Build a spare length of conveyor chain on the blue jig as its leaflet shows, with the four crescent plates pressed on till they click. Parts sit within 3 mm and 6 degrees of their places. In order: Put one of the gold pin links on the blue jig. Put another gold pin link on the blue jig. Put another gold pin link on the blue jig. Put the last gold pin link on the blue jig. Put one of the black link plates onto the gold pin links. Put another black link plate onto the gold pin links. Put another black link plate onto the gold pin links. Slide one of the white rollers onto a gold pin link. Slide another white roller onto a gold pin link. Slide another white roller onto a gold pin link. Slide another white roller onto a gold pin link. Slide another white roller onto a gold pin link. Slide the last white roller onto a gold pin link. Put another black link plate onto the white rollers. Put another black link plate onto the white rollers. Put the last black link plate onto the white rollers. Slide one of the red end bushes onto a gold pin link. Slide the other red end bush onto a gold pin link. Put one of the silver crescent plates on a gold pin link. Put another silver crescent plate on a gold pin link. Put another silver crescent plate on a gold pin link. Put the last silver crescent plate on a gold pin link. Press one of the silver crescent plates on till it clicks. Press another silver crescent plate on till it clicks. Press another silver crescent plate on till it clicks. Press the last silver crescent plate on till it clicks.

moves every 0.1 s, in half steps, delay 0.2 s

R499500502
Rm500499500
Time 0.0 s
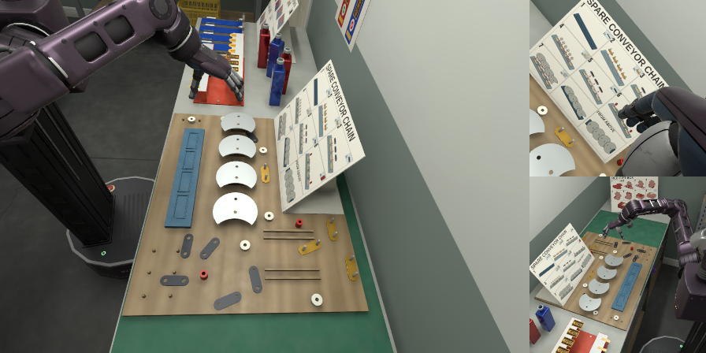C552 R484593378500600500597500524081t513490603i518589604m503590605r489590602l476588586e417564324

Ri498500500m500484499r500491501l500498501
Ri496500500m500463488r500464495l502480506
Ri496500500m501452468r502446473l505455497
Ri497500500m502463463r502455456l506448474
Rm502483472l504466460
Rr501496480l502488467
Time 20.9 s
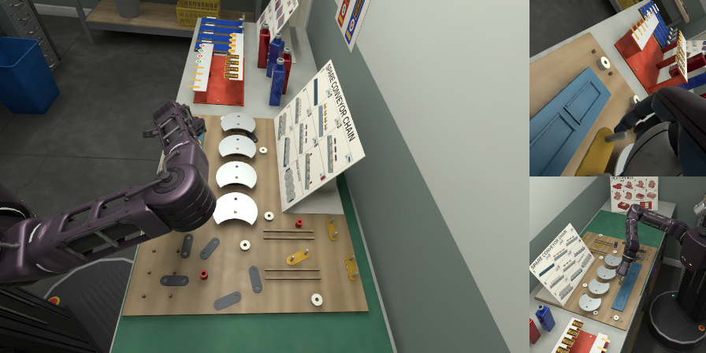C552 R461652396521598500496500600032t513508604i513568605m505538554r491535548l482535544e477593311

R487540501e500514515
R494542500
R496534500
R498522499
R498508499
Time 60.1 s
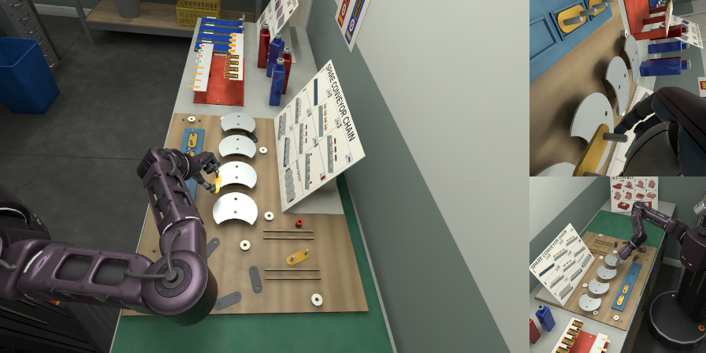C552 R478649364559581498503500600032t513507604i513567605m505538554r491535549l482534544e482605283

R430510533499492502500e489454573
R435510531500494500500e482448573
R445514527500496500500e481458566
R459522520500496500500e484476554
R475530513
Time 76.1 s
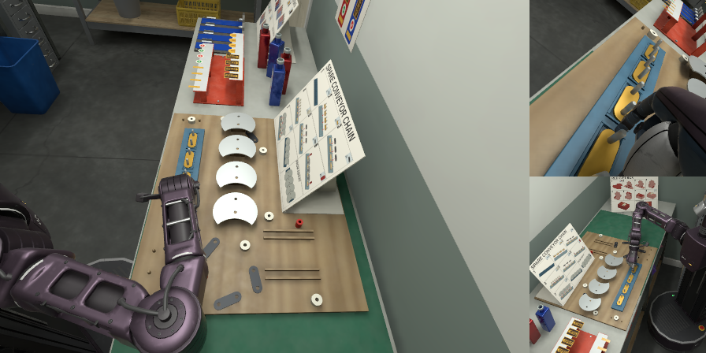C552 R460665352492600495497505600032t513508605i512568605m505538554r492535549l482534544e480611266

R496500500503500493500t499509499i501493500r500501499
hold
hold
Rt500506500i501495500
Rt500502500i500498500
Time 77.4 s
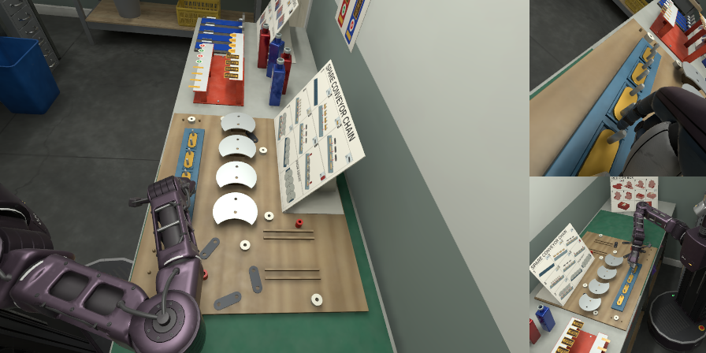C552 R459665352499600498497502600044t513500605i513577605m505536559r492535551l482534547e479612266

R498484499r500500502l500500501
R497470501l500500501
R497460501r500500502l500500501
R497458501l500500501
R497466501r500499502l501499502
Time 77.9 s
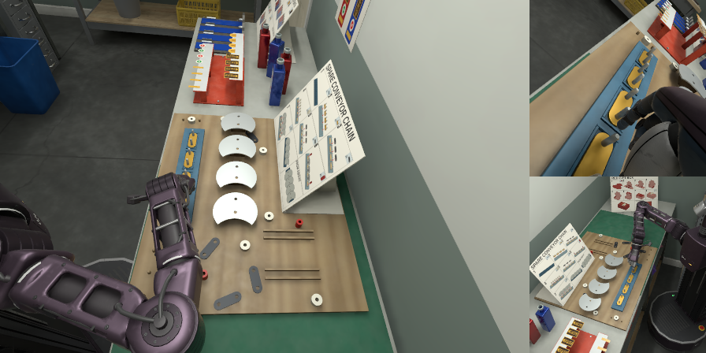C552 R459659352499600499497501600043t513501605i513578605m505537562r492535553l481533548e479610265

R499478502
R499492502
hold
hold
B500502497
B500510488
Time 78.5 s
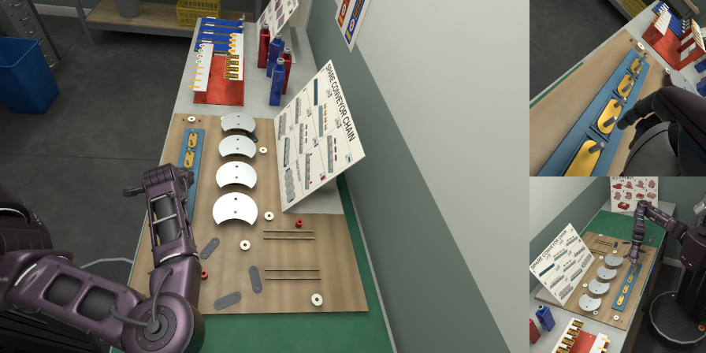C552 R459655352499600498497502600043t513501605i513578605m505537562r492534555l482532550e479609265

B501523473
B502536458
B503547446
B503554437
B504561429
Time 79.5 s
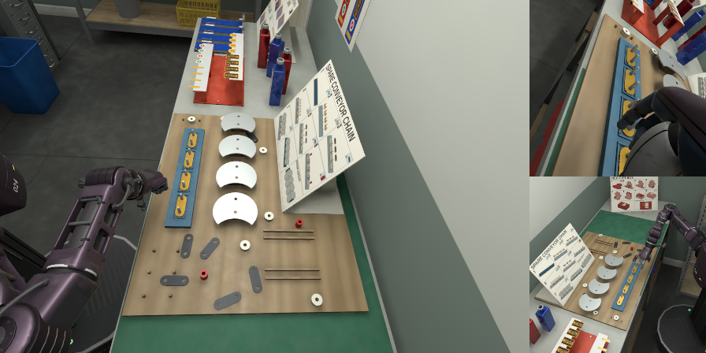C552 R441655349499600499534501594043t513501605i513578605m505537562r492534555l482532550e426609262

B503545447
B502535459
B501523472
B500511486
hold
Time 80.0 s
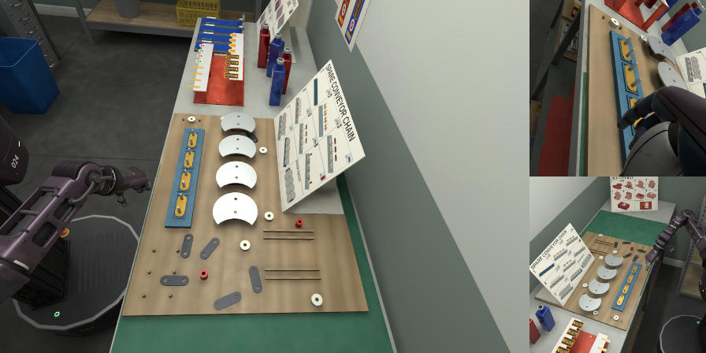C552 R432655351499600499551502586043t513501605i513578605m505537562r492534555l482532550e402609267

hold
hold
hold
hold
R499492502e498494499
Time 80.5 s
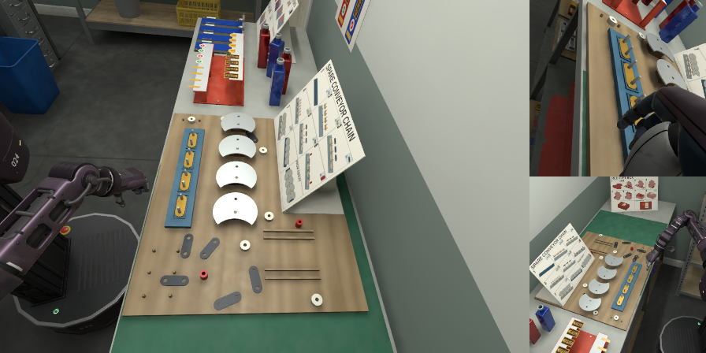C552 R432655350499600499551502586043t513501605i513578605m505537562r492534555l482532550e402609267

R500478500e498480499
R499462502e498466499
R497452501e498462499
R497450501e498458499
R499452502e498454499
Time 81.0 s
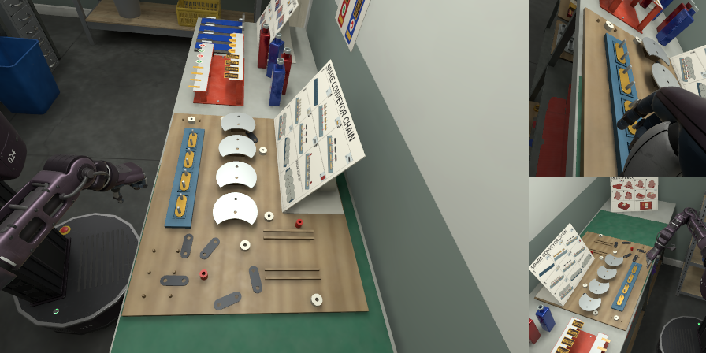C552 R432646350499600499551501586043t513501605i513578605m505537562r492534555l482532550e401603267

R499458502e498458499
R499462502e498464499
R499466502e499468497
R499470502e501464498
R499482502e499474497
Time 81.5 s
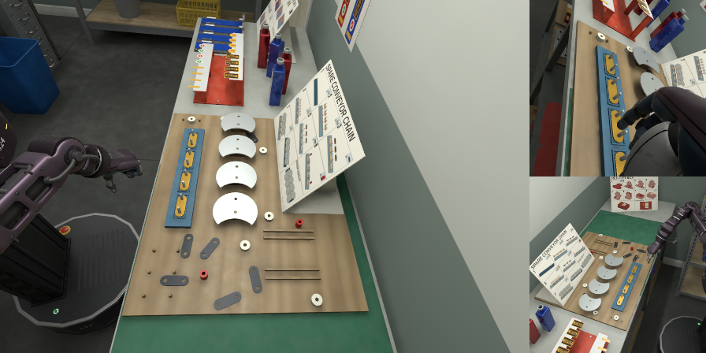C552 R432637350499600499551501586043t513501605i513578605m505537562r492534555l482532550e401592267

hold
hold
R499500502
hold
hold
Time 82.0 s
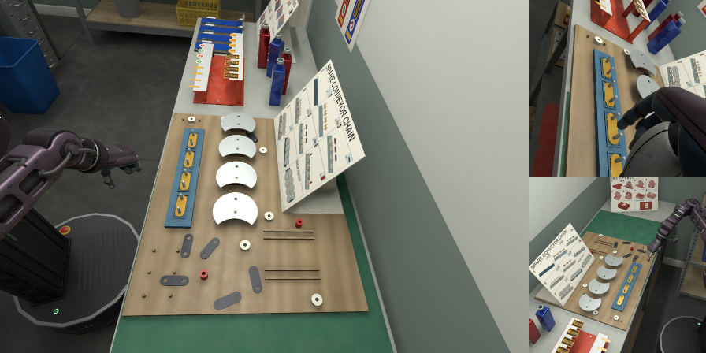C552 R432635350499600499551502586043t513501605i513578605m505537562r492534555l482532550e401589267

Rt500499500i500501500
Rt500496500i500504500
Rt500492499i500508499
Rt500490499i500510499
Rt500492499
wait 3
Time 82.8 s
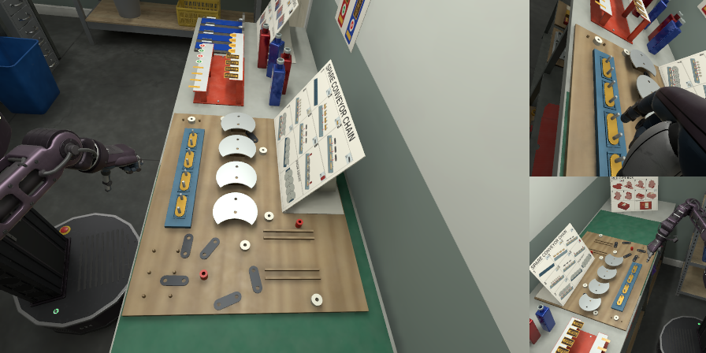C552 R432635350499600499551502586060t513490603i513588604m505537562r492534555l482532550e402589267

R510500481495498502500
R524500458490494504500
R540502436487490505500
R547506424482488506500
R553514416480486507500
R554518412477486508500
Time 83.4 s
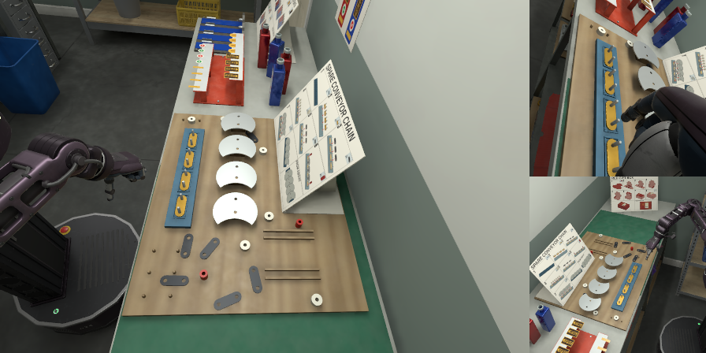C552 R438635340496600492547509588060t513490603i513589604m505537562r492534555l482532550e398591264

R554522412477486508500
R554524412477486508500
R554526414477486508500e513494510
R554526414477486508500e518490514
R551528420478486506500e523492518
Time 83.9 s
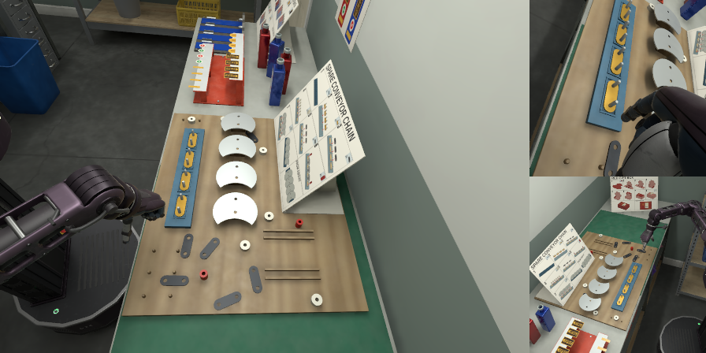C552 R452641316491596473534528590060t513490603i513589604m505537562r492534555l482532550e400592265

R547528424481488505500e525498519
R541528435483490504500e523500518
R533528447488492503500e519502517
R524524458491496501500e516502513
R517518470494498500500
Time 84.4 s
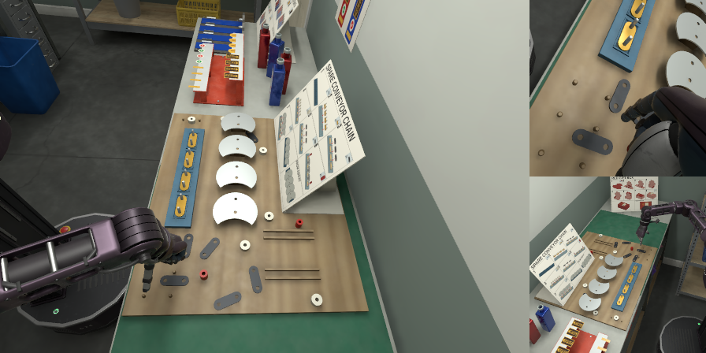C552 R464648296489590458522544587060t513490603i513589604m505537562r492534555l482532550e406591270

R509508484
hold
R499498502498498499500
hold
hold
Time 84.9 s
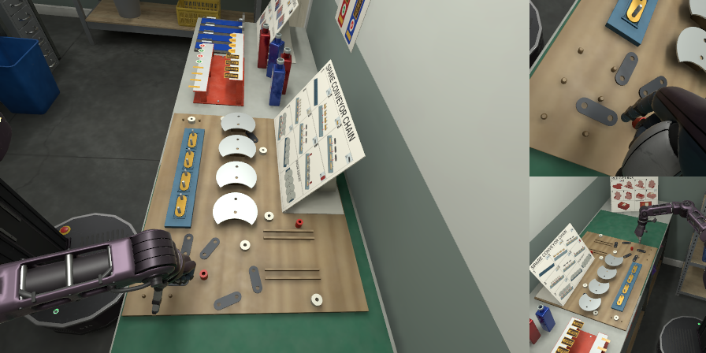C552 R467651290489588455520547586060t513490603i513589604m505537562r492534555l482532550e407592271

R498510504
R498522504
R501534503
R501538503
R501538503
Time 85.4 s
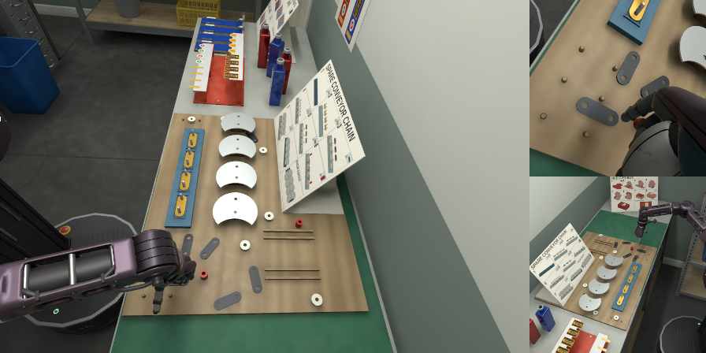C552 R467654291489588454520547586060t513490603i513589604m505537562r492534555l482532550e408593272

R499534502
R497528501
R497524501
R499518502
R499512502
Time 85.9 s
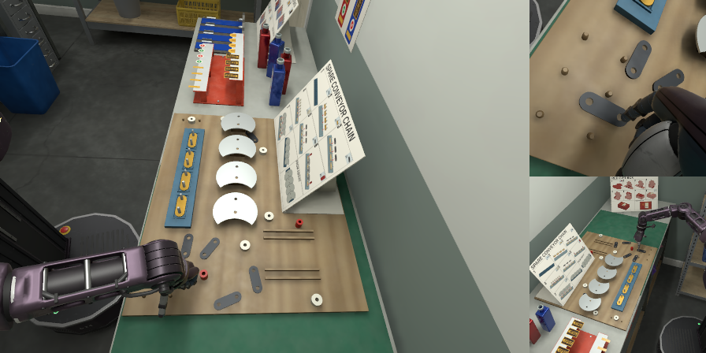C552 R467664291489588454520547586060t513490603i513589604m505537562r492534555l482532550e409596273

R497506501
hold
hold
hold
hold
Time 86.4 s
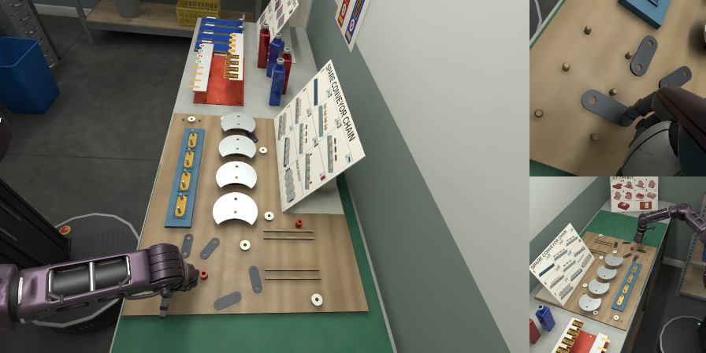C552 R467666291489588455520547586060t513490603i512589604m505537562r492534555l482532550e410596273

R497500501
R494500500500502500500i501501500
R492500499500504500500
R488498497498510499500
R484500497498516499500
R480500496500520500500
R474500494499524502500i500499500
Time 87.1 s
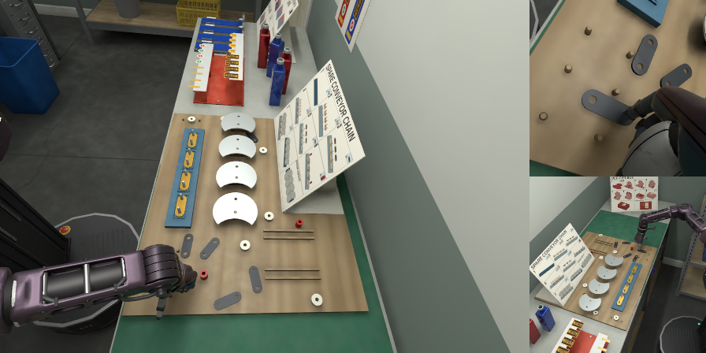C552 R465666290486588455528547584061t513490603i513590604m505537562r492534555l482532550e407596271

R473500493499528502500
R474500494500528500500
R478498495500526500500
R484496496500520500500
R490492498500512500500i500498500
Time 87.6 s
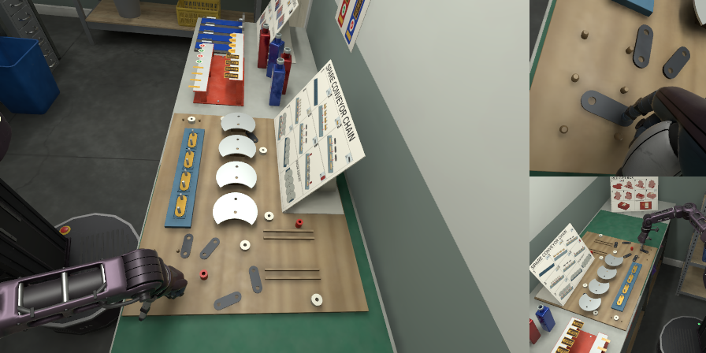C552 R459666288476588460546547575061t513490603i513589603m505537562r492534555l482532550e401597266

R496484500i500499501
R497474501500502500500
R499464502i500501500
R499454502e496488498
R498448504e496484498
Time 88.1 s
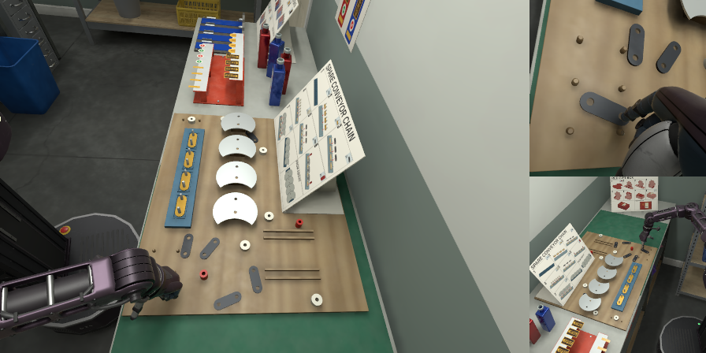C552 R458661288474589461549547573060t513490603i513588604m505537562r492534555l482532550e399597264

R498452504
R497464501
R499480502
R499492502
hold
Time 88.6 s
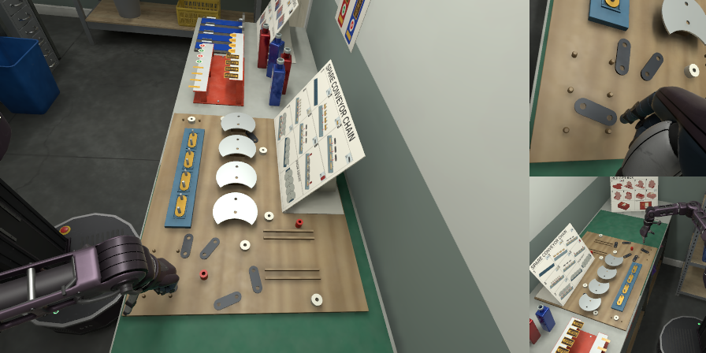C552 R458651288474589461549547573059t513490603i513586605m505537562r492534555l482532550e398594264

hold
R497498507505496498500t500505501i500495500
R496498514515490495500t500510499i500489494
R494502519524486490500t500511495i500489491
R493506523529484488500t500513489i500492489
R492512525533482490500t500511487i500492489
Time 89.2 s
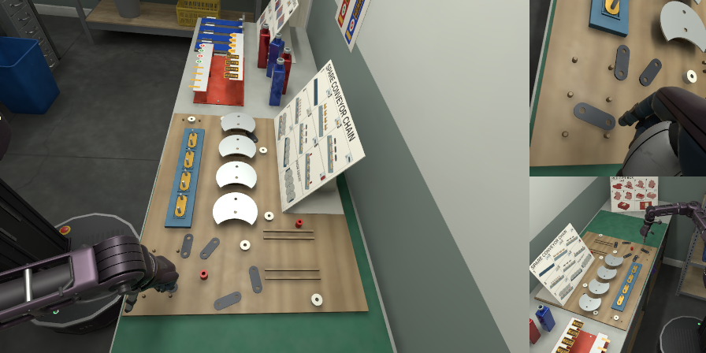C552 R458651291479593468546538580044t513499603i513574602m505537562r492534555l482532550e396595262

R492518525533480490500t501512491i501490494
R492524525533482490500t500505498i500500499
R492528525531484489500t500503499i501497498m500500499r500500499l500501499
R495528522525486491500t500502499i500499499m500500501r500500501l500501500
R496524516518490494500t500504498i501494498m500500499r500500499l500500499
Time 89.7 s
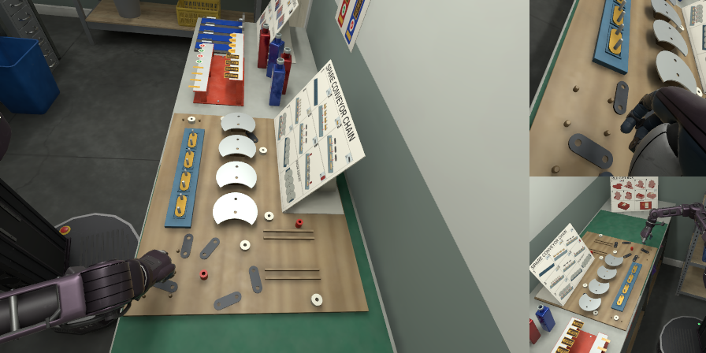C552 R456656297491599491535512593027t513512592i513567593m505537562r492534555l482532550e392599260

R498516510510494498500t500504499i500495499m500500497r500500498l500500498
R498506506t500503499m500500497
Rt500499500i500500501m500500501r500500501l500500501
Rt500501500i500498500m500500502r500500501l500500501
R499500502t500499500i500500501m500500503r500500502l500500502
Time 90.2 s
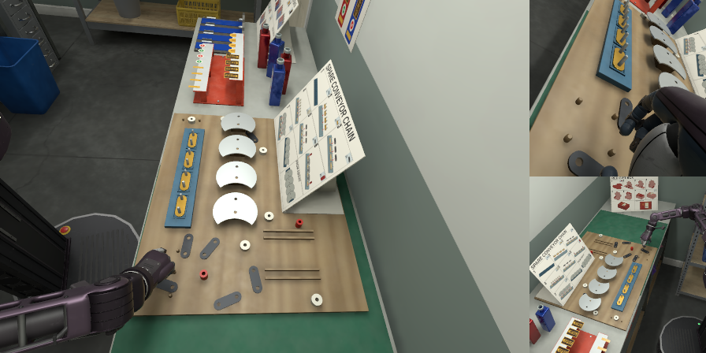C552 R456660300495600501529500596020t513516590i514561591m505537560r492534554l482533549e392600260

R499508502t500501500i500501500
R497518501
R497530501
R497536501
R499536502
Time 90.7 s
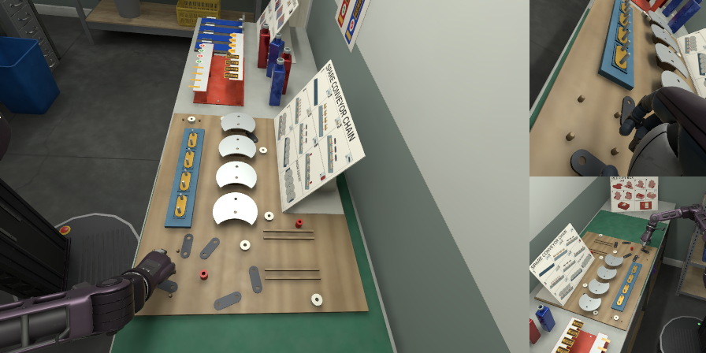C552 R456665300495600501529500596020t513517590i514562591m505537562r492534555l482533550e393600261

R498534504
R497530503
R499526502
R499520502
R499514502
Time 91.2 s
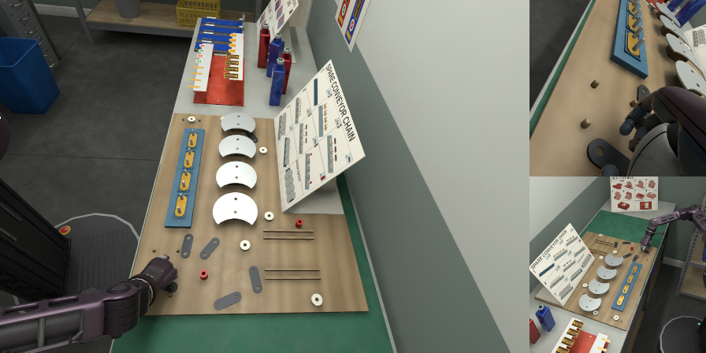C552 R456673300495600501529500596020t513517590i514562591m505537562r492534555l482533550e396601262

R497508501
hold
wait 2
Rt501505500i500495500
hold
hold
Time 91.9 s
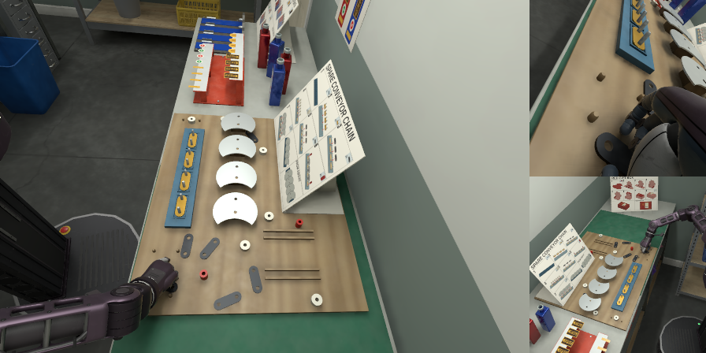C552 R456675300495600501529500596019t513517590i514562591m505537562r492534555l482533550e396602262

Ri500495500
Rt500501500i500495500
Rt500497500i501495500
hold
Rt500502499i500498499m500500499
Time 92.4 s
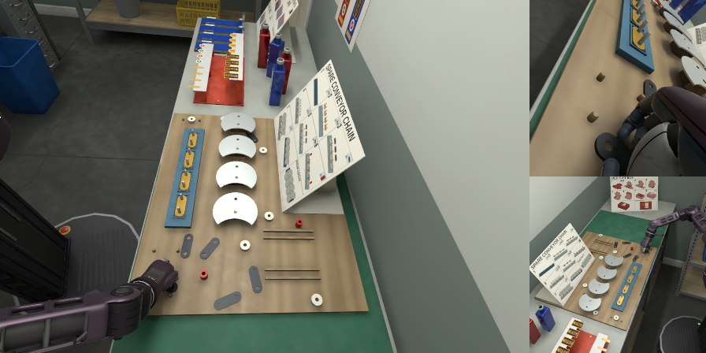C552 R456675300495600501529500596011t514522590i514555592m505537562r492534555l482533550e396602262

Rt500506499i500497498m500500498r500500498l500500498
Ri500497498m500500497
Rt500506499i501494498m500500497r500500497l501500498
Rt500506498i501493497m500500497l501500498
Ri502492497m500500497r500500498
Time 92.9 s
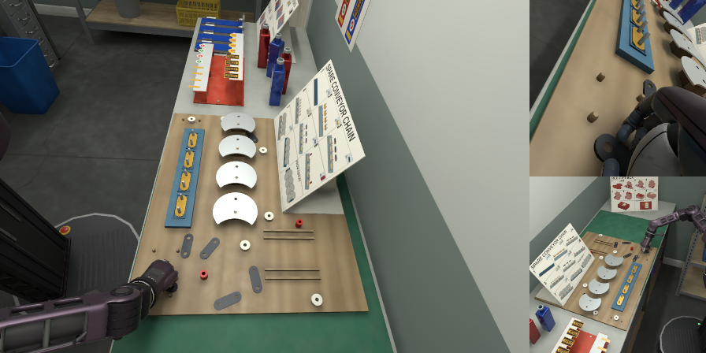C552 R456675300495600501530500596011t514522591i515554592m505537560r492534553l482533548e396602262

R499500502t501507497i502491496r500500498l500500498
Rm500500497r500500498l500500498
R499498502
R499492502i500492496m500500498r500500498l500501498
R499484502i501492496m500500498r499500498
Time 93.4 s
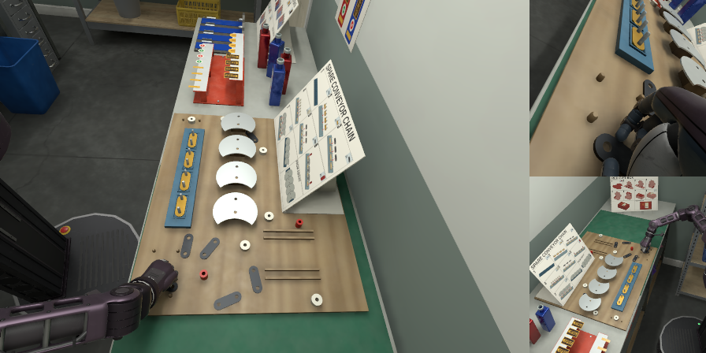C552 R456675300495600501529500596011t514522591i515554592m505537555r492534550l482533545e396602262

R499474502
R499468502
R499462502m500501499r500501499l500501499
R499460502
R499460502
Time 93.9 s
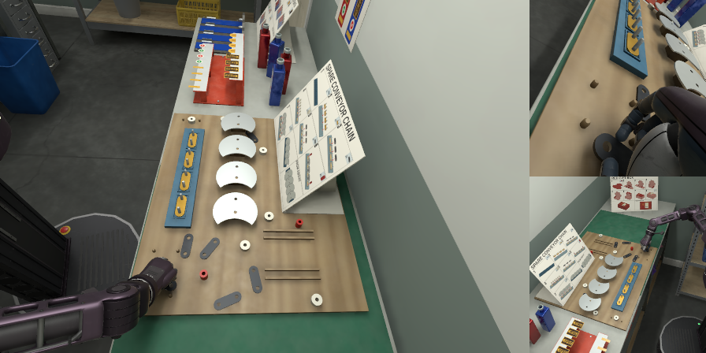C552 R456668300495600501529500596011t515522591i515554592m505537553r491534548l482534544e394601261

R498462504500502500500
R499462508500504500500
R499466517500508500500t499507497r500501499
R498472530500514500500
R500480541500522500500
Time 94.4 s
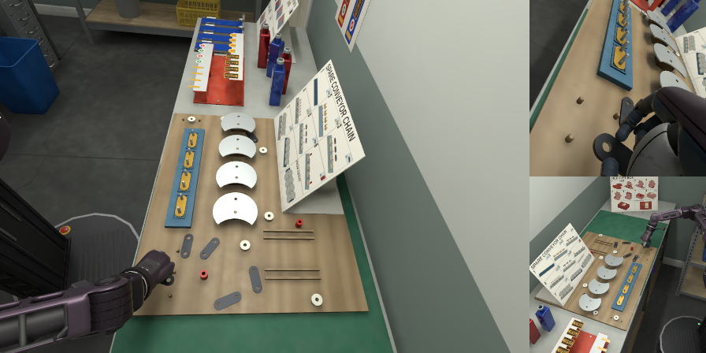C552 R456659301495600501531500595011t515522591i515554592m505538553r492534548l482535543e391600260

R502484551500526500500
R503488555500528500500
R502490557500530500500
R500492556500530500500
R501494555501530498500
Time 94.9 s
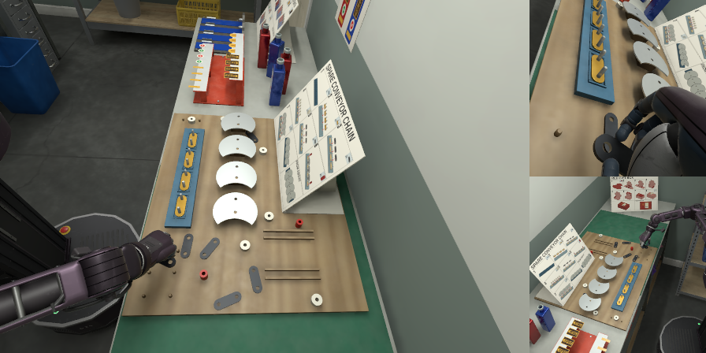C552 R457655312495600502551501586011t514522591i515554592m505538553r492535547l482535543e392599260

R501496555501532498500
R501498555500532500500
R501498555500530500500
R501500555500530500500e528486521
R502500553500530500500e534484523
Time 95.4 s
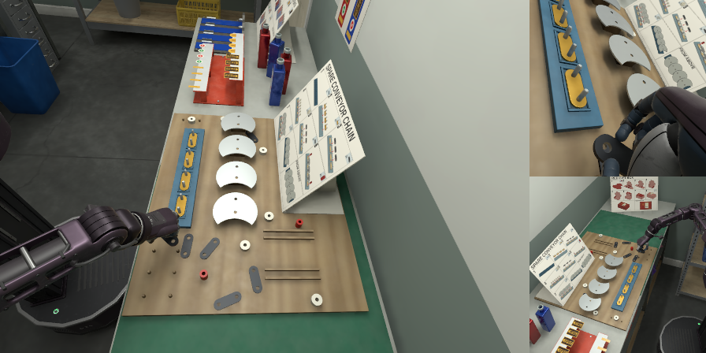C552 R457654326496600503572501569011t514522591i515554592m505538553r492535547l482535543e397598263

R502498553500530500500
R502500553502530501500
R502500553503532499500
R500500552501530498500
R502500553500530500500
